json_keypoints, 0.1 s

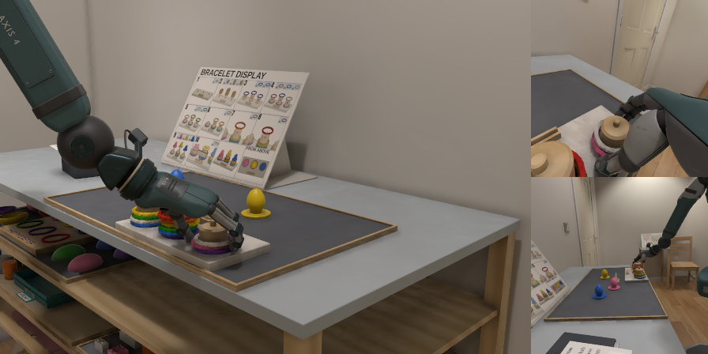R 529 71 841, 31 44 -84, 87 -48 7, 68, tips 15 5 125, 24 88 126, 6 88 125. Base. Camera 551 -781 1135, 7 97 -23, 100 -7 0
{"arm": {"points": [491.4, 18.0, 942.1, 490.5, 91.6, 837.7, 567.1, 49.4, 844.1], "thumb": [15.2, 5.4, 124.5], "index": [23.6, 88.4, 125.6], "middle": [6.3, 87.8, 125.3]}, "base": [0.0, 0.0, 0.000]}

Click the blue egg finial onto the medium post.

{"arm": {"points": [491.4, 17.9, 942.1, 492.6, 90.3, 837.8, 565.1, 50.4, 844.0], "thumb": [15.2, 10.2, 124.5], "index": [23.6, 86.4, 125.6], "middle": [6.3, 85.1, 125.3]}}
